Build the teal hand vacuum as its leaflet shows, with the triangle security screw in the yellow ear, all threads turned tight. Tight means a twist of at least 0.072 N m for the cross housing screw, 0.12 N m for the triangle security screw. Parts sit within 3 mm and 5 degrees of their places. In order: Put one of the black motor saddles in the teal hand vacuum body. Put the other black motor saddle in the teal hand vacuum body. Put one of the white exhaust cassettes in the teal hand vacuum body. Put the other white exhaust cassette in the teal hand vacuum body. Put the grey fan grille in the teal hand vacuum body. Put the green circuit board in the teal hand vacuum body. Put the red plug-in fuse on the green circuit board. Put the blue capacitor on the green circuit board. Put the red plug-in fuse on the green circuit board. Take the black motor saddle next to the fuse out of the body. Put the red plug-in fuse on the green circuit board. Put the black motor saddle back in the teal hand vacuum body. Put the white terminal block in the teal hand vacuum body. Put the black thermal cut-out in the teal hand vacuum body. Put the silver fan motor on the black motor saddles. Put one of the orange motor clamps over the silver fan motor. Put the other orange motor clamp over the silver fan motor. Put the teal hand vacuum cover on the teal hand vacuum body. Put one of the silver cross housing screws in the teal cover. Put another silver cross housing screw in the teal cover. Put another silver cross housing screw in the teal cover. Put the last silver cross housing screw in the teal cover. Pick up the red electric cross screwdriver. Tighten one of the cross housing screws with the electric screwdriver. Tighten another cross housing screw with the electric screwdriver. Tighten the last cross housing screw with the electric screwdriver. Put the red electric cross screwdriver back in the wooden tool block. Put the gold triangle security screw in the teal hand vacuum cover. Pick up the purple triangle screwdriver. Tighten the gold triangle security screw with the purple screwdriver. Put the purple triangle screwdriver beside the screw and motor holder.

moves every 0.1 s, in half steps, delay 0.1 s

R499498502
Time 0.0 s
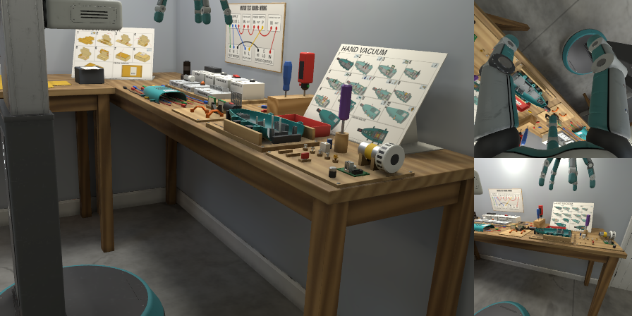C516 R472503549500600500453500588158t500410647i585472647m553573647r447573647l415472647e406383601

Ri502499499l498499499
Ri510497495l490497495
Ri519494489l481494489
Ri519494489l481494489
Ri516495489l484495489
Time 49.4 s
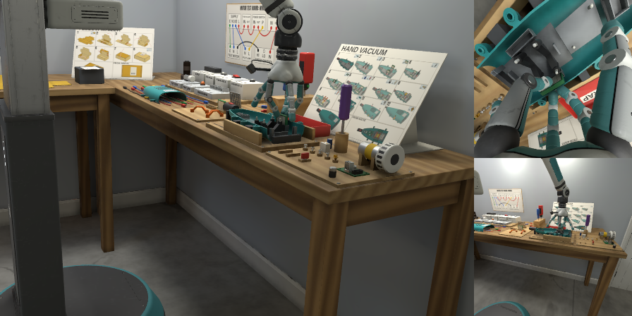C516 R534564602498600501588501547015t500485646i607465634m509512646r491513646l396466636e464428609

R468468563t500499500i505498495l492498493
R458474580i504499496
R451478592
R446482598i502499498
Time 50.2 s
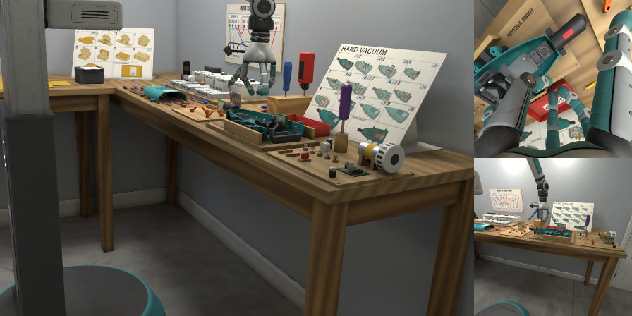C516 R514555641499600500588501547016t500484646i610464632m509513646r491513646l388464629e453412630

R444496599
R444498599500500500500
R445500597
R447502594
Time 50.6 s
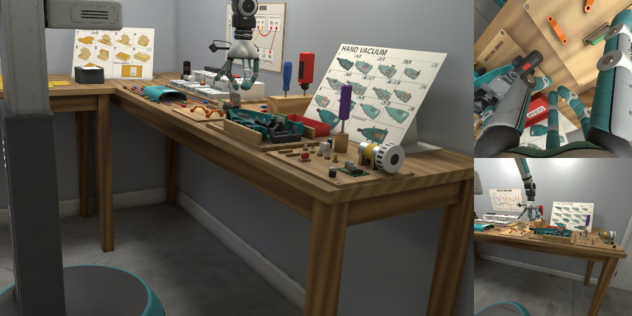C516 R501555663499600500588501547016t500484646i610464632m509513646r491513646l388464629e447409642

R452504586
R457508574
R463510564501500498500
R470512552
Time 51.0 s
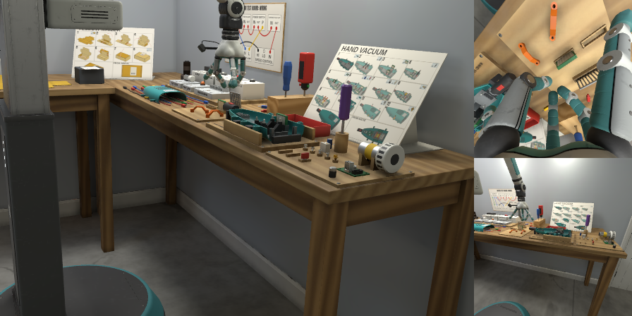C516 R492557680500600500588500547016t500484646i610464632m509513646r491513646l388464629e443409652

R476514539
R484516526
R490516513
R495508504
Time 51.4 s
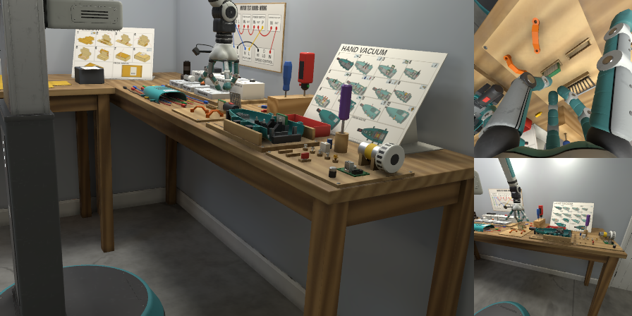C516 R488561687500600500588500547016t500484646i610464632m509513646r491513646l388464629e443412657

hold
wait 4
R500498496
hold
R500498496
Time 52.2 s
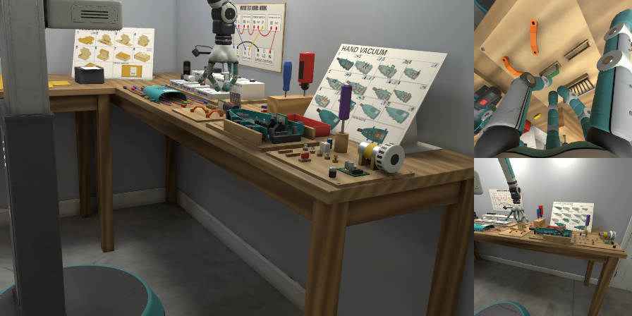C516 R488561687500600500588500547016t500484646i610464632m509513646r491513646l388464629e443412657

hold
hold
R499514494500498500500t500497500m502502500r498502500
R497530489
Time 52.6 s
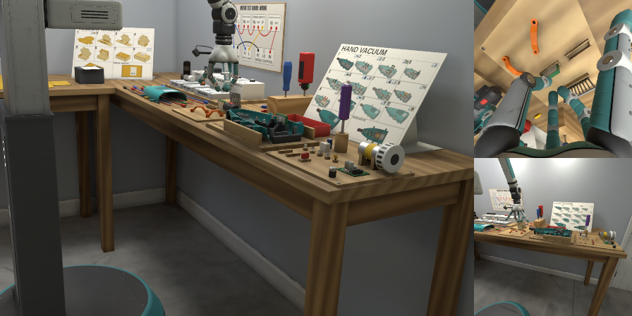C516 R488562687500600500588500548017t500484646i610464632m509513646r491513646l388464629e443413657

R498538487502498501500
R501538491
R499534494
R498524496
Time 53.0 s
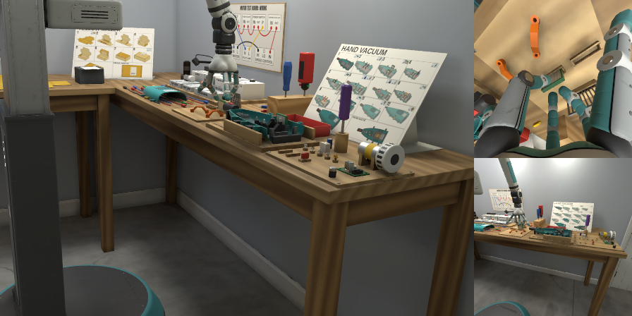C516 R488571685499600500587500548021t500481646i610464632m511515646r489515646l388464629e447419658

R499510497
R499502497
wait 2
Rt500503500i503499497m498498500r502498500
Rt500505500m498497500r503496500
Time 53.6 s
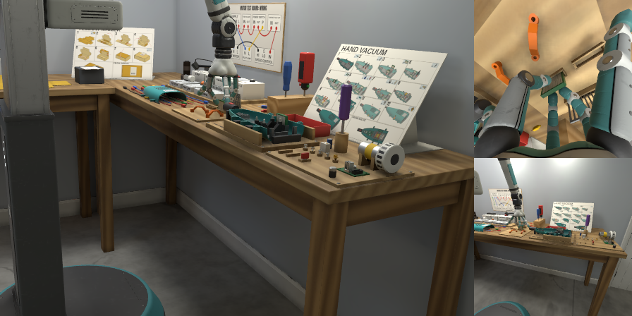C516 R488573685500600500587500548021t500481646i610464632m511515646r489515646l388464629e448420659

Rm498497500
Rt500505500m497496500r503496500
Rt500505500m497496500r503496500
Rm497496500r503496500
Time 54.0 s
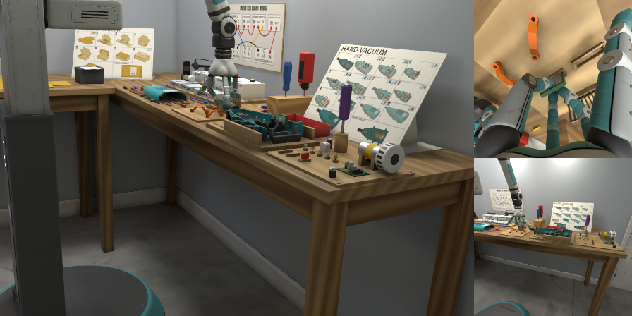C516 R488573685500600500587500548010t500488647i610464631m508511647r492511647l388464629e448420659

Rt500505500m497496500r503496500
Rt500501499m499499499r501499499
Rt500506497i501499499m497496497r503495497l501500501
Rt500510493i498500501m494492494r506492493l504501504
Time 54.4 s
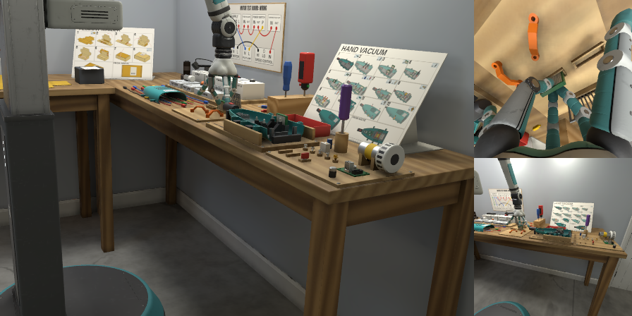C516 R488573685500600500587500548008t500489647i610464631m507510647r493510647l388464629e448420659

Rt500514492i495502504m493490493r508489492l506502505
Rt500513492i493502506l506502505
R499488497i494502505l506502505
R499468497i494502505l506502505
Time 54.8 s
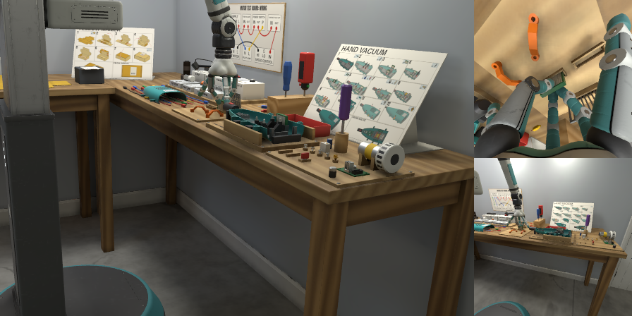C516 R488572685500600500587500548006t500490646i605466636m507509646r494509647l394465635e448419658

R500448488500510500500i494502504l506502504
R505438473500528500500l506502504
R513438449500546500500l506502504
R519446427500562500500i496502502l507502504
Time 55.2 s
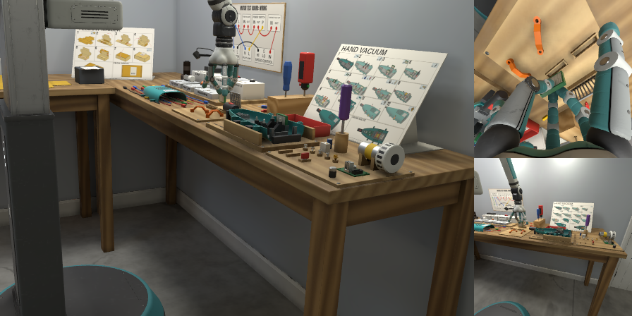C516 R490560680500600501595500530006t500490646i599468640m507509646r494509647l401468640e443410652

R524458416500570500500i495502503l507502504
R523468413500574500500
R522476415499576502500i495502503l505502503
R521480417499576502500
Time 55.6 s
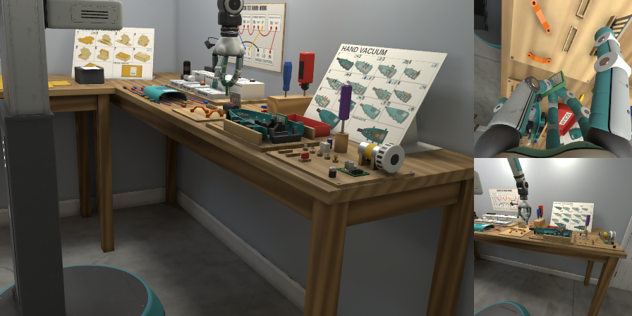C516 R495552661500600501597500476006t500490646i594470643m507509646r494509647l408470644e443404641

R522484419498576499500
R520486421498576499500
R519488423500576500500
R520492425500576500500
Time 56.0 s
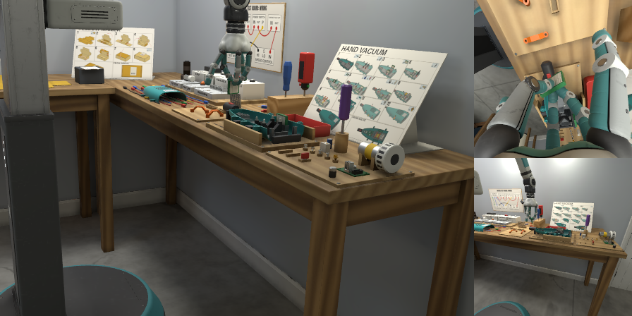C516 R500550644500600501568500426006t500490646i592471644m507509646r494509647l410471645e444402631

R520494425498576499500
R518496424498576499500
R519496423500576500500
R519498423500576500500
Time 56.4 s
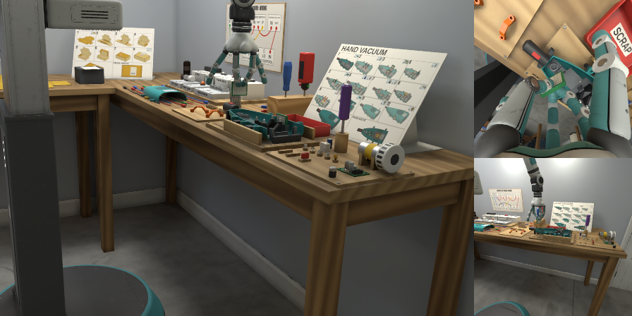C516 R504549628500600500516500401006t500490646i592471644m507509646r494509647l410471645e446403623

R520500421500576500500
R520504421498576499500
R522506419498574499500
R520510418500572500500
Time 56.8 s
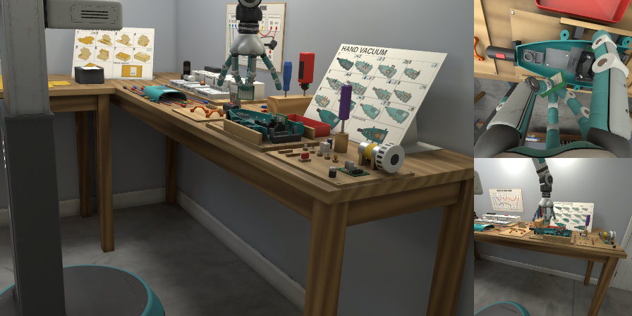C516 R509550611500600500460500408006t500490646i592471644m507509646r494509647l410471645e448405614

R519514423500566500500
R518520429498558499500
R515524437498550499500
R511530448500542500500
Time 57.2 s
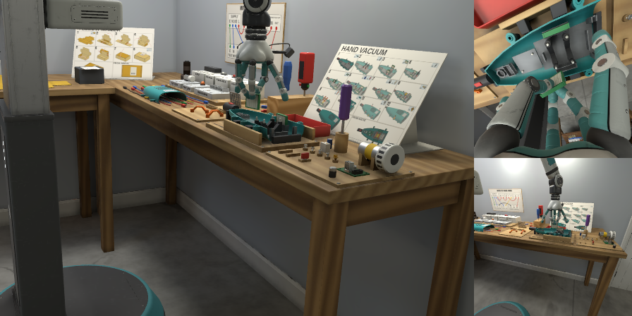C516 R514554595500600500424500436006t500490646i592471644m507509646r494509647l410471645e452411606

R508532465500532500500
R504530482498522499500
R501520491498512499500
R499508497
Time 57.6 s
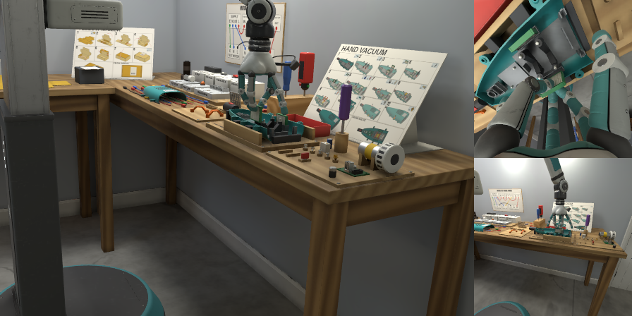C516 R515561589500600500413500451006t500490646i592471644m507509646r494509647l410471645e456416602

hold
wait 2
R497498501
R496498502
R495498504
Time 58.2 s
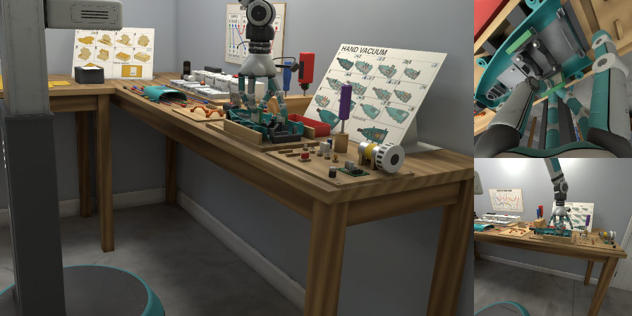C516 R515561589500600500413500451006t500490646i592471644m507509646r494509647l410471645e456416603

hold
hold
hold
R498500499
R500502500497500501500
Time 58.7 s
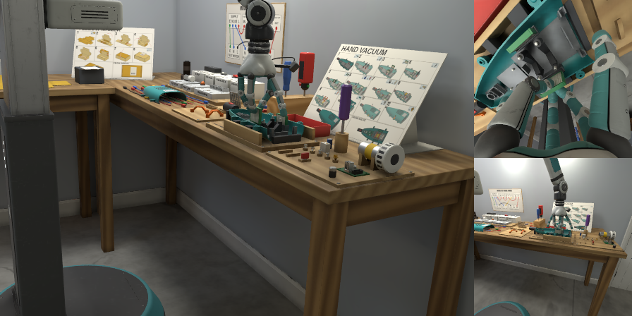C516 R515562590500600500413500450006t500490646i592471644m507509646r494509647l410471645e456416603

R500504500
R497506501
R497506501
R497504501
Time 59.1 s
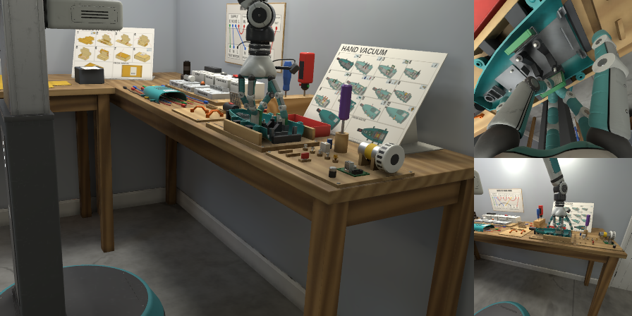C516 R515563590500600499413499451006t500490646i592471644m507509646r494509647l410471645e457418603

R497504501
R497506501
R498508499
R498510499
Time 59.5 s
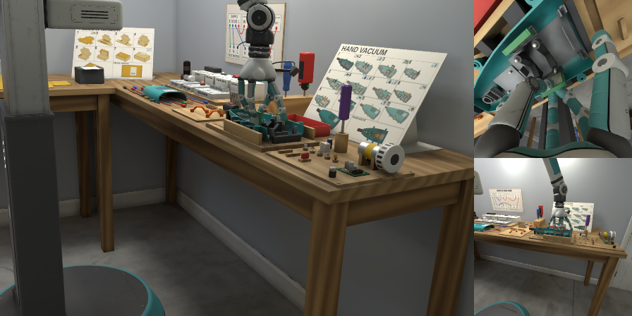C516 R515565590500600499413499451006t500490646i592471644m507509646r494509647l410471645e457419603

R497510501
R497508501
R497506501
R498506499
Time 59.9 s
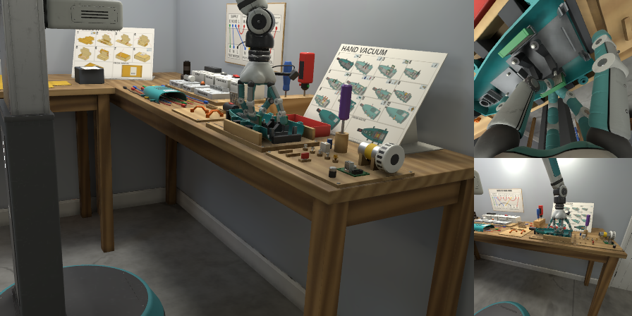C516 R515567590499600499413499451006t500490646i592471644m507509646r494509647l410471645e458420603

R500504500
hold
R497498501i499500500m492491493r506490493
hold
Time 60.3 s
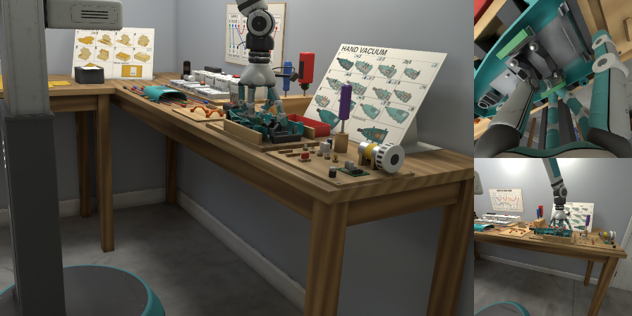C516 R515568590500600499413499451006t500490646i591471644m506509646r494509647l410471645e459421602

hold
Rt500508495m496495496r504494496
Rt500501499m499499499r501499499
Rt500499500m501500500r500501500
Rm501500500
Rt500499500m501501500r500501500
Rr499501500
Rt500497500m502503500r498503500
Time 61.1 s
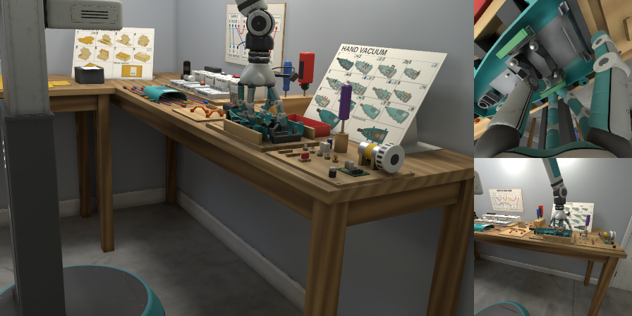C516 R515568590500600499413499451010t500488647i591471644m508511647r493511647l410471645e459421602

Rm501502500r498502500
Ri502500499l499500499
Ri511496494r499501500l488496493
R497490501500498500500t500499500i513496492l487496492
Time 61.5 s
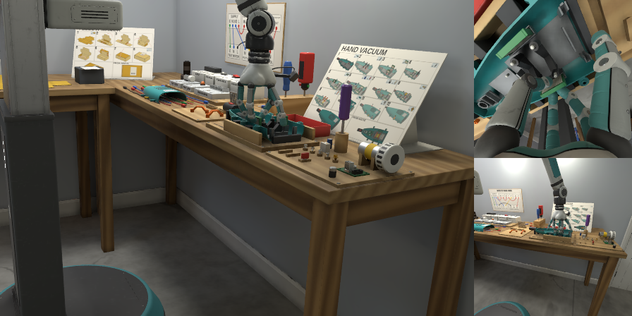C516 R515568590500600499413499451015t500485647i593470643m509513647r491512647l408470644e459421602

R497472505500496500500i512496493l487496492
R496458518500488500500i510497493l489496492
R491460546500470500500i508497493m501500500l491497493
R488466573500454500500i506498495l492497494
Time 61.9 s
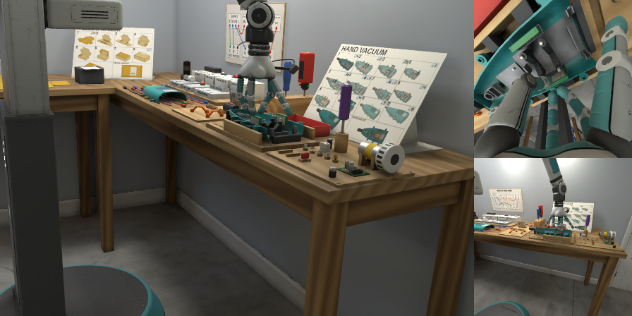C516 R514561594500600498419499441016t500484647i608465634m509513647r491513647l393465634e456415606

R486472592502438501500l495498495
R484478598502428501500
R484482598502426501500i504499496l498500498
R486484595502424501500l498499498
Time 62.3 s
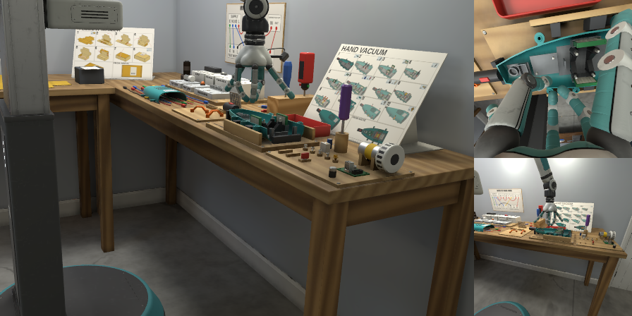C516 R512556615500600499459499409016t500484647i611464631m510513647r491513647l391464633e453410617

R487486590502422501500i502499498l498499498
R487488586502422501500i503499497l497499498
R486490583502422501500l496499496
R487490581502422501500i502499498
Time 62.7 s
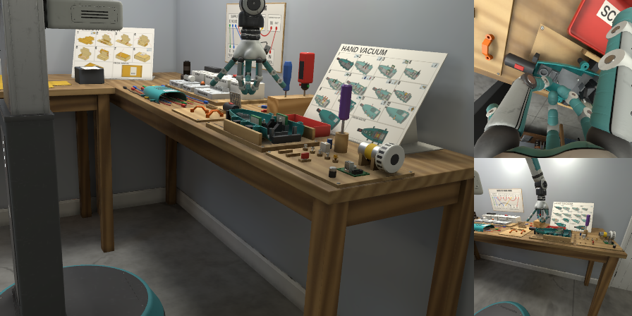C516 R509554635500600499517499402016t500484647i612464630m510513647r491513647l390464631e450408627

R488492580500424500500l498499498
R488492580500424500500
R487494581502422501500
R487494581502422501500
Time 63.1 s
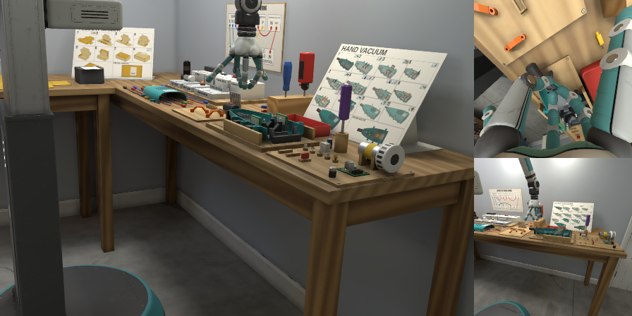C516 R507552653500600499569499428016t500484647i613463629m510513647r491513647l387463629e448408636

R487494581502422501500
R486496583502422501500
R487498586502424501500
R487498586502424501500
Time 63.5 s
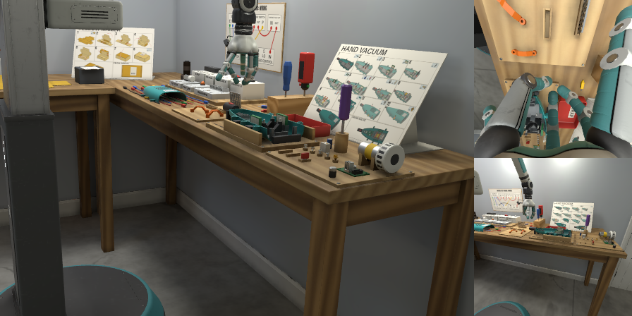C516 R504552672500600499598500478016t500484647i613463629m510513647r491513647l387463629e446409646

R488498589503426499500
R486500588503430499500
R486504583500438500500
R489506575500448500500
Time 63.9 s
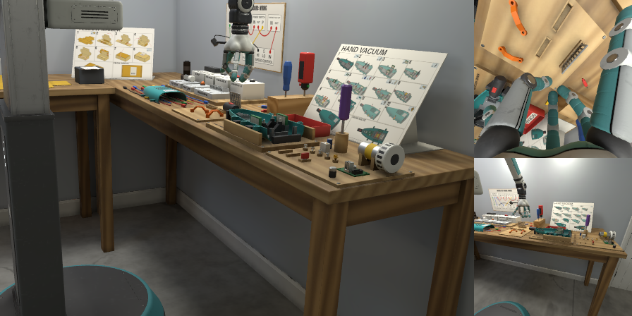C516 R502552691500600499595500531016t500484647i613463629m510513647r491513647l387463629e444413655

R491508565502456501500
R495510551503466499500
R495516535503476499500
R496514518502486501500
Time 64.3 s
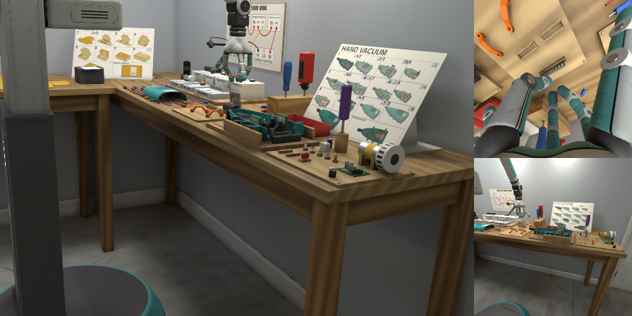C516 R500555703500600500583500555016t500484647i613463629m510513647r491513647l387463629e444418662

R499506506500494500500
R498500499
hold
hold
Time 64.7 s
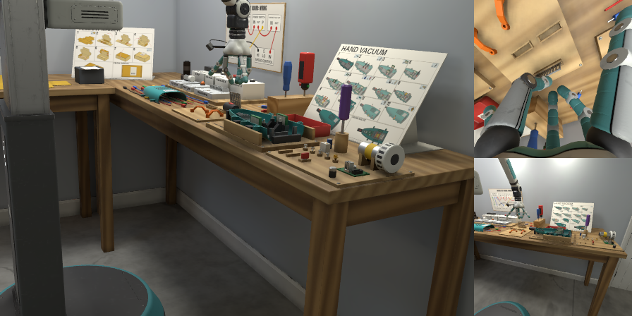C516 R500557704500600500582500557016t500484647i613463629m510513647r491513647l387463629e444419663

hold
hold
R500498496
R501498494
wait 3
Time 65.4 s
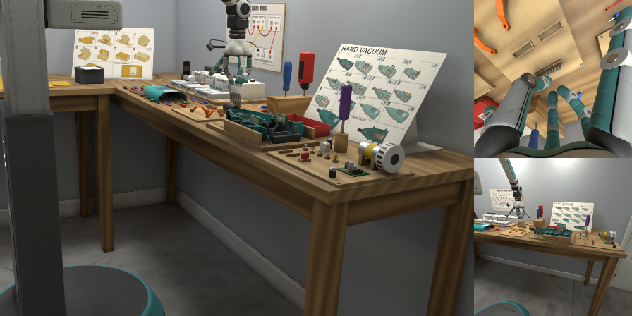C516 R500557704500600500582500557016t500484647i613463629m510513647r491513647l387463629e444419662

R497502489504504493500t500498500m501502500r499502500
R497508482507510488500
R497512475510514483500t500498500
R497516475510514480500
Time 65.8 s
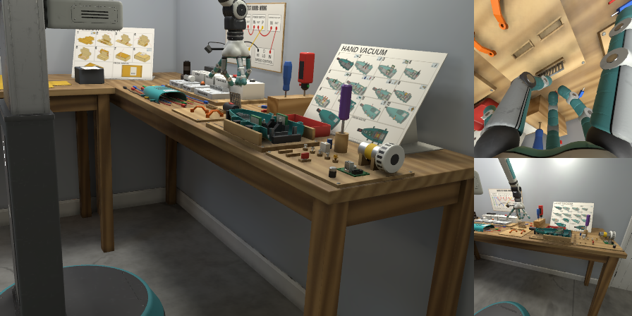C516 R500559701508600504585491552019t500483647i613463629m510514647r490514647l387463629e443416661

R497526482507508485500
R499536490504504493500
R499538494
R499528497
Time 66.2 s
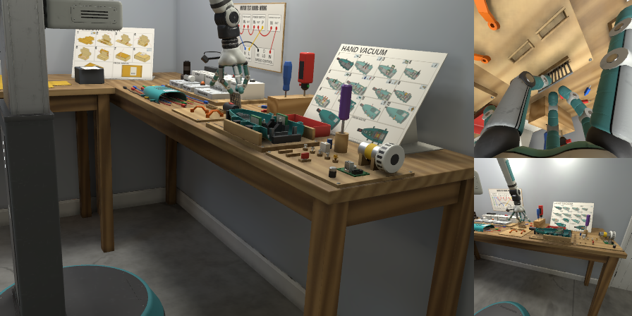C516 R500566699515599507586484548020t500482647i613463629m511515647r490515647l387463629e445418661

R499514497
hold
hold
hold
Rt500504500m498497500r502497500
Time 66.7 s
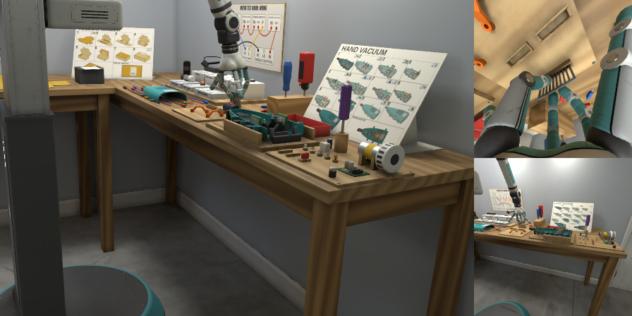C516 R500568699515599507586483548020t500482647i613463629m511515647r490515647l387463629e446420662

Rt500505500m497496500r503496500
Rt500505500m497496500r503495500
Rt500505500m497496500r503495500
Rt500505500m497496500r503495500
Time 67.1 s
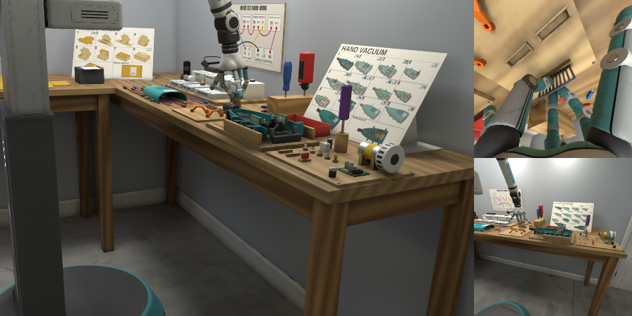C516 R500568699515599507586484548010t500488647i613463629m508511647r492511647l387463629e446420662

Rt500505500m497496500r504495500
Rt500505500m496495500r505494501
Rt500505499m495494501r504495501
R499488497t500505497i499500500m494493499r505494496
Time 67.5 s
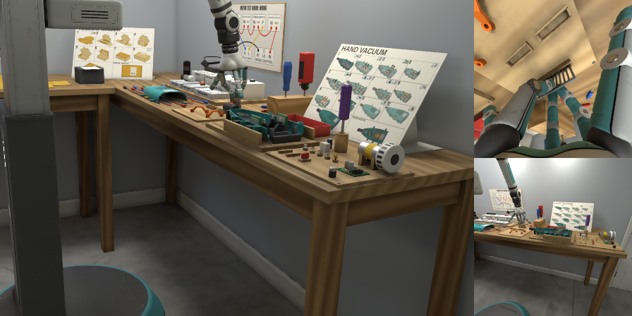C516 R500568699515599507586483548003t500492648i613463629m507508649r494508650l387463629e446420662

R499468497t500514490i497501503m491489489r510487488l504502503
R503454483502504501500t500522483i494502505m486482481r515481481l506502505
R509450459502512501500t500525481i494502505m486482481r515480481l506502505
R517456431502520504500i494502505l506502505
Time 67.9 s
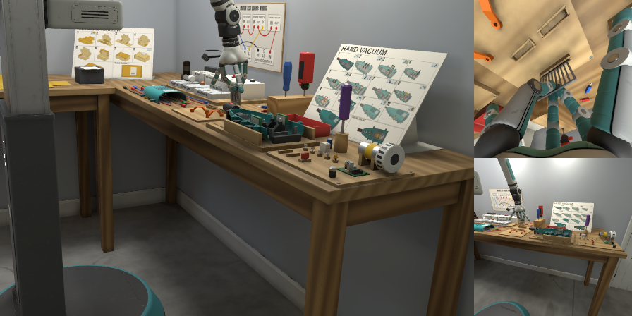C516 R501560695515599507588484544000t500494645i608465633m505506647r496506647l392465633e443414658

R525464410502526504500t500523483i494502505m487481484r513480483l506502505
R530470394501532506500i494502505m486481483l506502504
R530472387503538507500i494502504l506502504
R529474384503542507500i494502504l506502504
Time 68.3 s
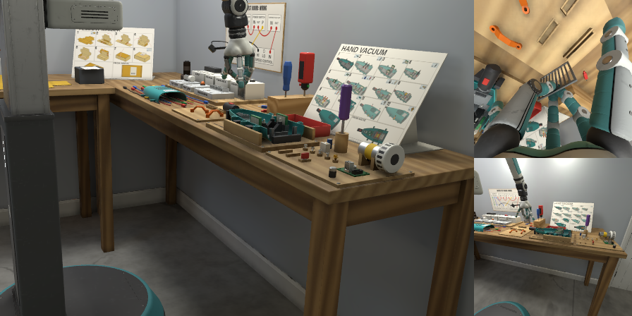C516 R507553674512599506597487521000t500495645i602467638m504506647r496506647l399467639e445408645

R532478383503544507500i495502504r512479483l506502504
R532480383503546507500i494502504l507502504
R532482383501548506500i496502503l507502504
R529484384500548507500i500500499l505502503
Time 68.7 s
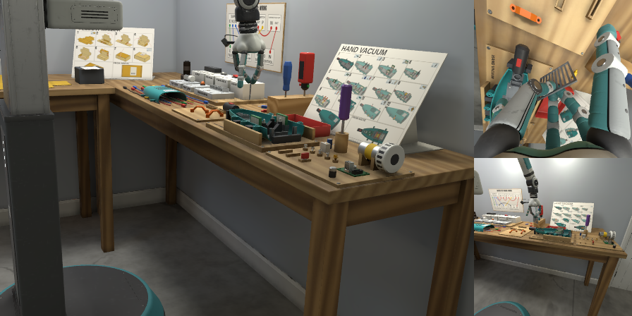C516 R514549648509599505599491487000t500495645i595469643m504507647r496506647l406469643e447405632

R530486382500548507500i501500499l504502502
R532488383500548507500
R532490383499548506500i496501502
R531494385500548504500
